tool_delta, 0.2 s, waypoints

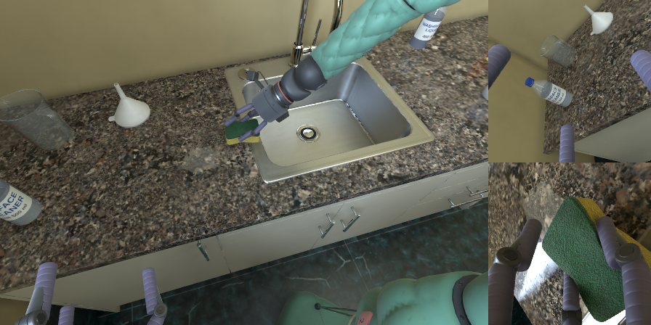R -34 549 475, -75 66 -9, 23 38 90, 53. L -174 300 44, -35 17 92, 89 36 27, 102. Camera 1524, -2 84 55, 100 3 0

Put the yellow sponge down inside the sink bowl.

R500502497500500500499 L499499500
